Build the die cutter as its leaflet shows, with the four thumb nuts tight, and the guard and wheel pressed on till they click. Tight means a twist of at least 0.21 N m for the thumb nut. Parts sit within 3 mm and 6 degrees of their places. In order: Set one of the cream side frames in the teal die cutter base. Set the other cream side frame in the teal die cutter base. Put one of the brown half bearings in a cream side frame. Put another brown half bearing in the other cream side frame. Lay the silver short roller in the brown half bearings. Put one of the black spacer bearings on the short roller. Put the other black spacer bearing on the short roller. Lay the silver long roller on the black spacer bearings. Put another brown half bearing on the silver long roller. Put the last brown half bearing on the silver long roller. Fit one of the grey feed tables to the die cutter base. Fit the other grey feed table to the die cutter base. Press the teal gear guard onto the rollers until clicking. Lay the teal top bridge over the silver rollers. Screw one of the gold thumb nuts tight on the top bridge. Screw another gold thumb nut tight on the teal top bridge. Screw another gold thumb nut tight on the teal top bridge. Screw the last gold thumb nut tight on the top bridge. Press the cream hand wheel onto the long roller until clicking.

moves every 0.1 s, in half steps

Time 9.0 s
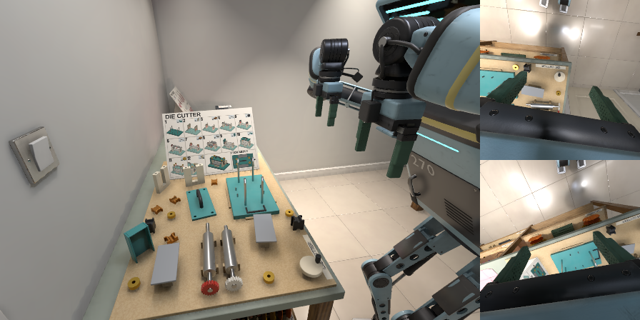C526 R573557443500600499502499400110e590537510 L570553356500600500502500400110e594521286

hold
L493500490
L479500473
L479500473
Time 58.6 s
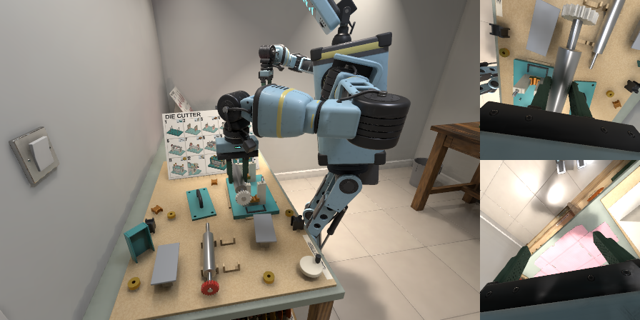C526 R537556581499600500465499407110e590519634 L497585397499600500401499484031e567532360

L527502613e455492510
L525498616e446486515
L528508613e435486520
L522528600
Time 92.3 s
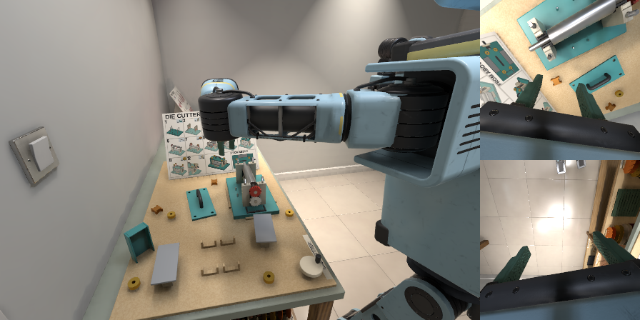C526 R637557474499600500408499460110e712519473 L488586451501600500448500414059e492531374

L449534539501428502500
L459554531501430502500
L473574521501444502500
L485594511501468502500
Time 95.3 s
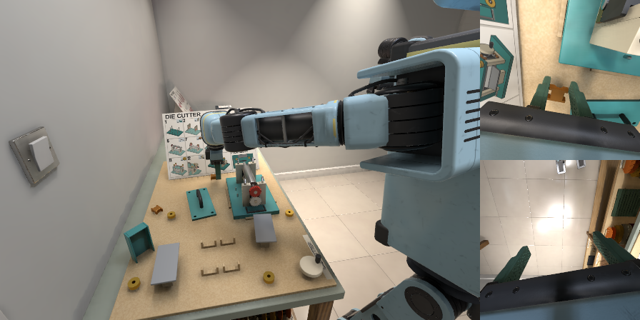C526 R637557474499600500408499460110e712519473 L476616460500600501509501400033e501545388

L502394499500504500500
L508398498500526500500
L515416493497552499500
L526436490497566499500e486466481
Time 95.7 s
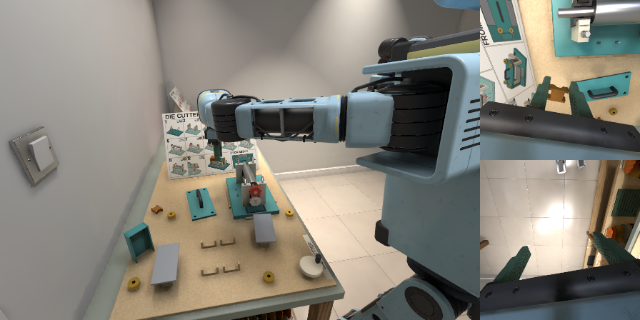C526 R637557474499600500408499460110e712519473 L479595459501600500482500402033e496536384

L540450486500574500500e484470474
L551464482500576500500e485482471
L559478480500576500500e487490473
L564492476498576501500e488496474
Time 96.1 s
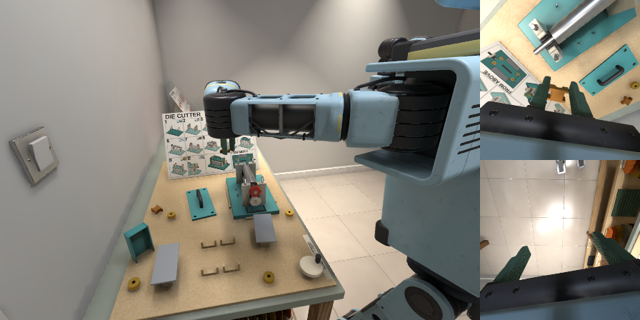C526 R637557474499600500408499460110e712519473 L490589455500600500430500428033e493532377

L564498476500576500500e489498478
L562504479499574498500
L559508480499572498500
L543524485500552500500
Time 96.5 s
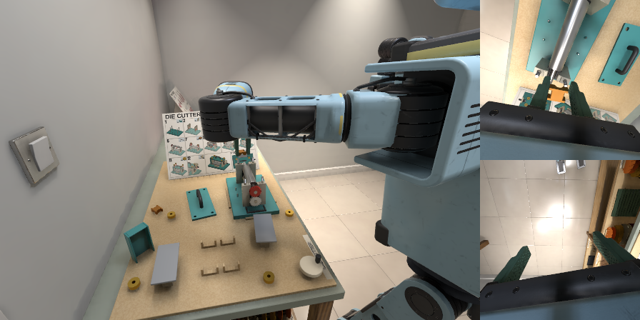C526 R637557474499600500408499460110e712519473 L504590450500600500403500476033e491532373

L526538490500530500500
L511528495499514498500
L504508499500504500500
hold
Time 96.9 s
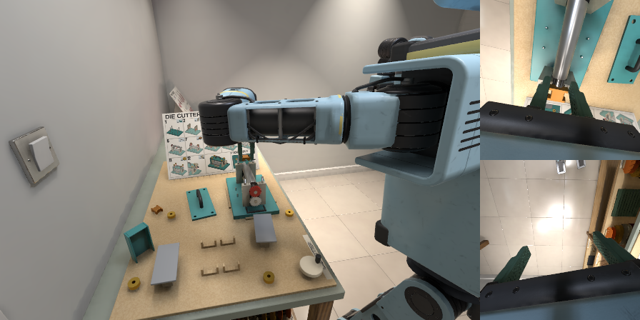C526 R637557474499600500408499460110e712519473 L506595449500600500401500485033e491534372

hold
L500514500
L498526501
L498526501
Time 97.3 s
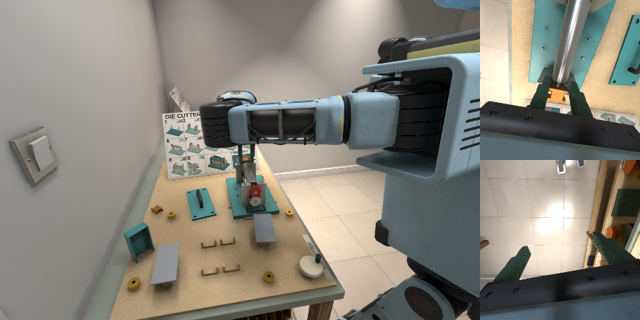C526 R637557474499600500408499460110e712519473 L506598449500600500401500485033e491535372

L500518500
L502516499
L500516500
L498516501
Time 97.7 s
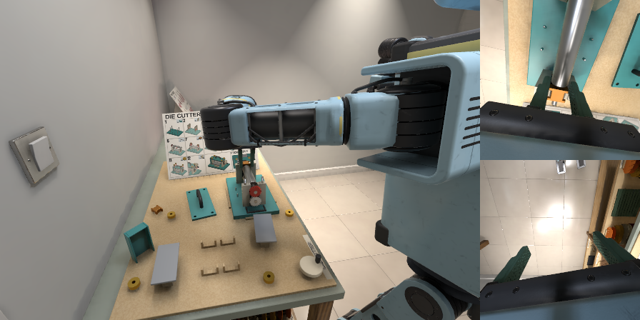C526 R637557474499600500408499460110e712519473 L506602449500600500401500485033e492537373

L500514500
L500508500
hold
hold
L500504500500500500514
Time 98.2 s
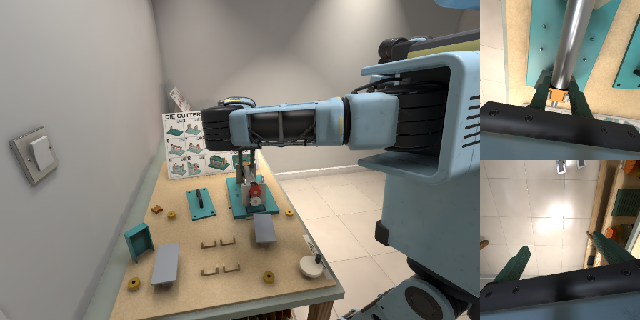C526 R637557474499600500408499460110e712519473 L506603449500600500401500485033e492538373

L500504500500500500511
hold
hold
L500496500
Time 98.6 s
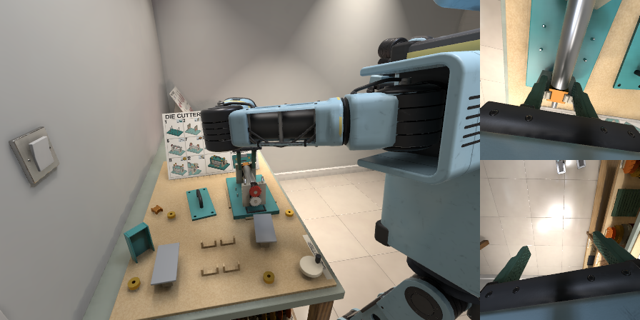C526 R637557474499600500408499460110e712519473 L506604449500600500401500485044e492538373

L500484500
L500472500
L500474500
L500482500e498486501
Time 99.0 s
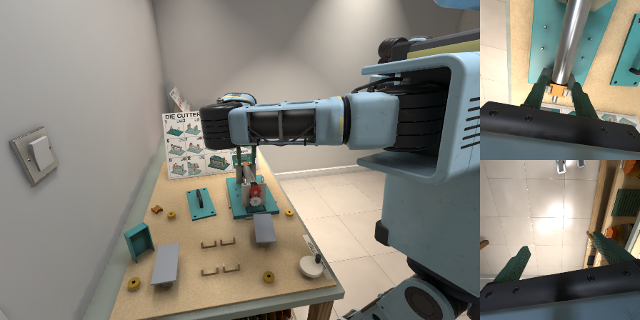C526 R637557474499600500408499460110e712519473 L506599449500600500401500485044e491536372

hold
L500498500
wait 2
R500504500 L500496500
R501510502e496524508
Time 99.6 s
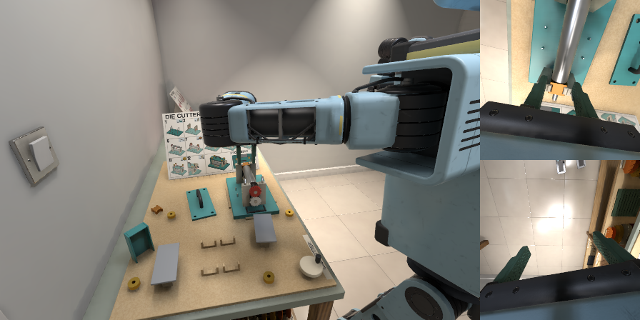C526 R637557474499600500408499460110e712520473 L506598449500600500401500485044e491535372

R501520502497500499500e492544515 L501496502e492510500
R498528501e489554518 Le488516502
R498526501e491554519 Le485518500
R500532500500500500500e490560522 Le484526501
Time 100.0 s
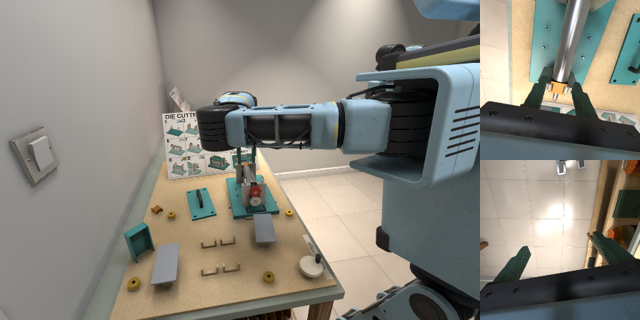C526 R637563474500600498408499460110e710530476 L506598449500600500401500485044e489538373

R502534499e490564522 Le484530501
R500534500e488564521 Le486530502
R500536500e487566519 Le487532504
R500536500e487566519 Le489534505
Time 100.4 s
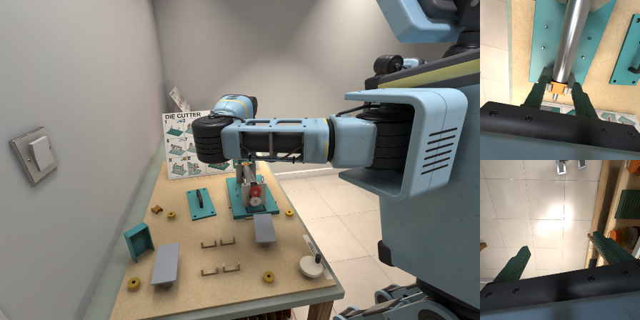C526 R637572474500600498408499460110e708545481 L506598449500600500401500485044e486545373

R500534500e486562517 L500498500e489534505
R500532500e488556514 L500500500e491532505
R500532500e491548511 Le494530506
R500528500503500501500e496534508 Le495526506
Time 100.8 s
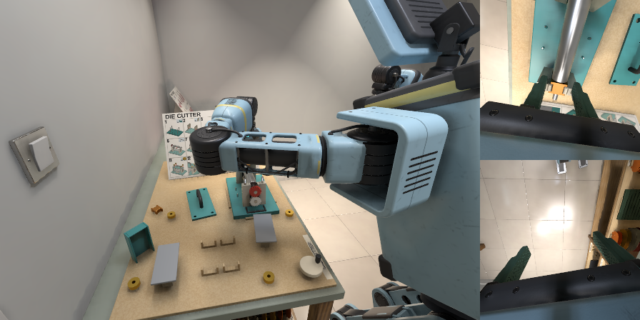C526 R637578474500600498408499460110e705558484 L506598449500600500401500485044e484553374

R500522500e500524506 L500502500e497522505
R502516499e499518504 Le497516503
R500512500 L500504500
hold
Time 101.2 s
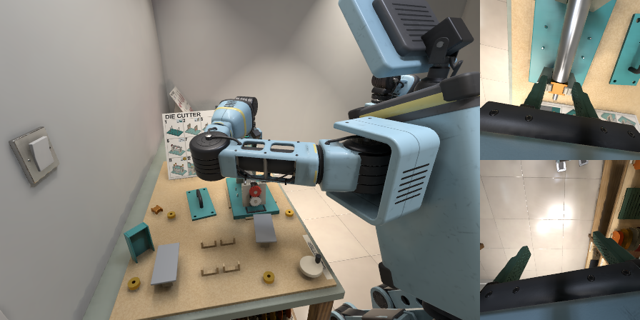C526 R637583474499600500408499460110e705562485 L506598449500600501401500485044e483556375

R499502498 L500502500
hold
hold
hold
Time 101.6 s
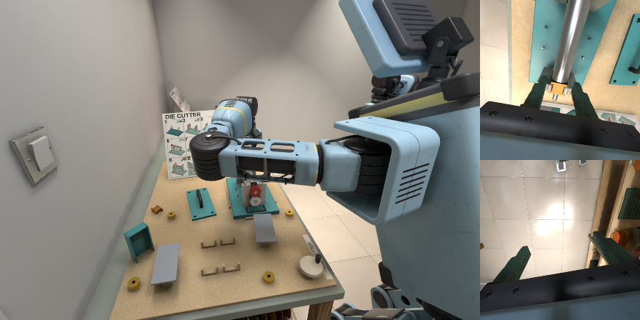C526 R637583474499600499408499460110e705562485 L506598449500600500401500485044e483556375

L483478493499486498515
L463458482499470498500
R500500500 L434468468500450500500
L412490460500434500500
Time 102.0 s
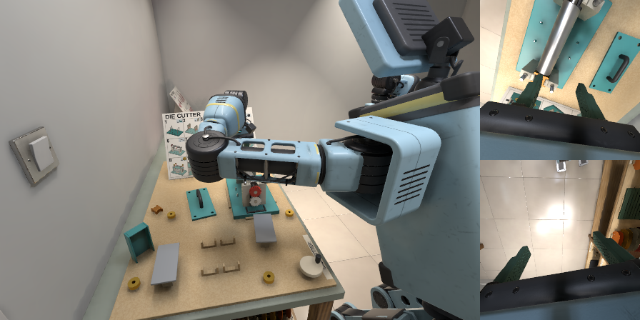C526 R637583474499600499408499460110e705562485 L495592444500600500410501457059e482554370

L400500455498426501500
L400502453498424501500
L400500453501424502500
L402500453501426502500
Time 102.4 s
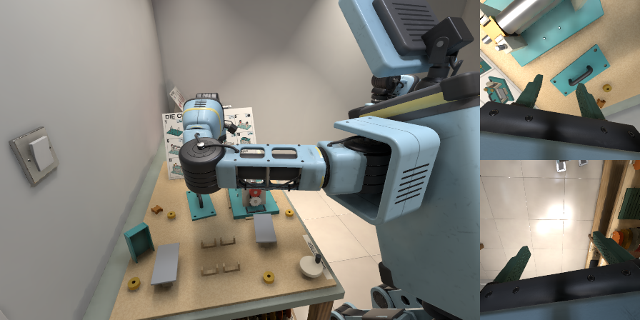C526 R637583474499600499408499460110e705562485 L473592434500600500448500414059e481555359

L402502453500424500500
L400502455498424501500
L400500455498426501500e500494487
L400500455501426502500e500490492
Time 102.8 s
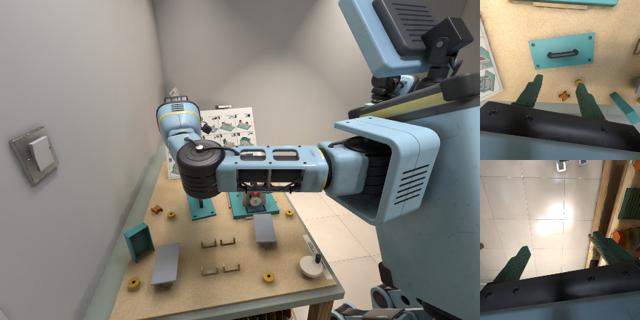C526 R637583474499600499408499460110e705562485 L453592425501600499497499400059e481554355

L402500455501426502500
L402504455500424500500
L404518459499424503500
L411538463499428503500
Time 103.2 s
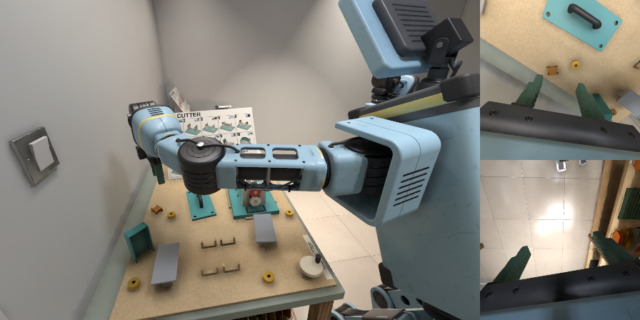C526 R637583474499600499408499460110e705562485 L431594415501600500553499415059e481554357

L434568470501442502500
L459590481499460503500
L479586492499480503500
L494568500
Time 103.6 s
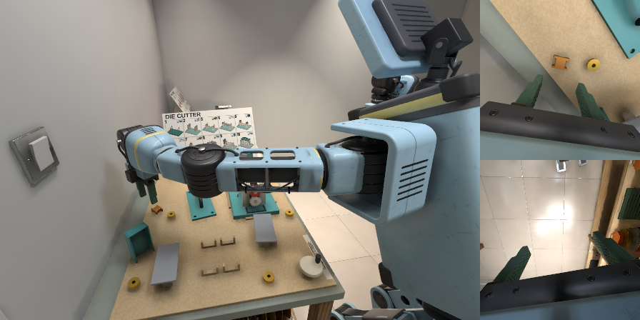C526 R637583474499600499408499460110e705562485 L421611410501600499578499437059e481559362

L498538501
L500512500
hold
hold
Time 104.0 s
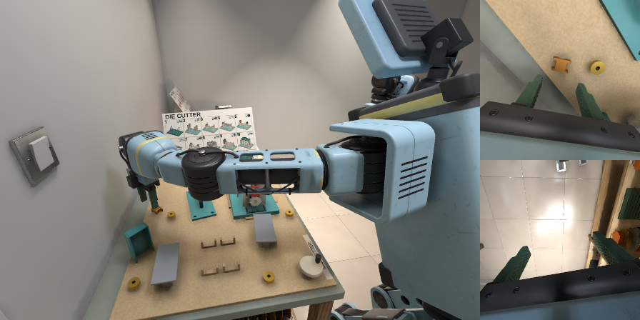C526 R637583474499600499408499460110e705562485 L421616410500600500578499437059e481561361

L499522504
L499542504503498501500
L499546504e499510503
L499536503
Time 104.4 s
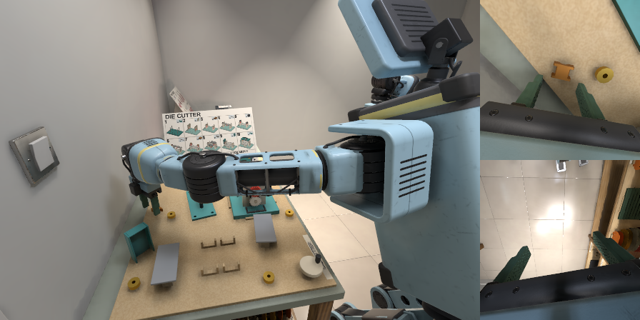C526 R637583474499600499408499460110e705562485 L421624411500600500578500438059e481563362

L499520503
hold
hold
L500500500500502500461
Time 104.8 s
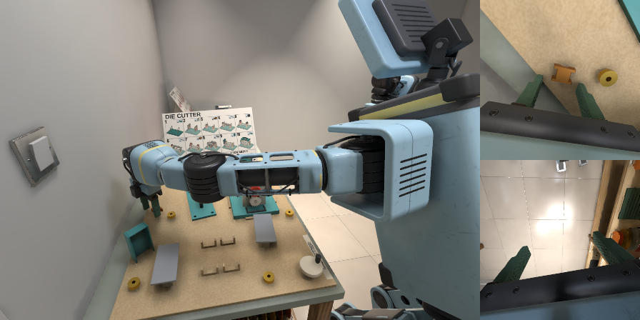C526 R637583474499600499408499460110e705562485 L421625411500600501578501438059e481563363

hold
L500500500500500500500
hold
hold
hold
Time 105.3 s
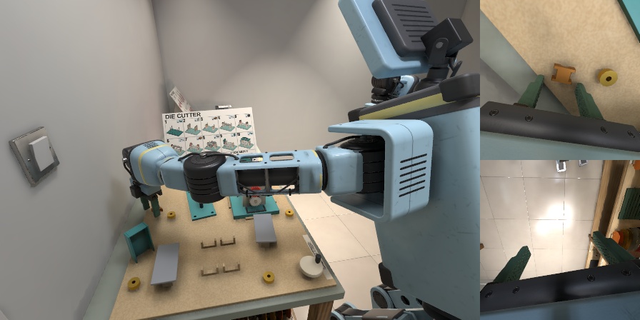C526 R637583474499600499408499460110e705562485 L421625411500600501578501437055e481563363

hold
hold
hold
hold
L498476501501502502500
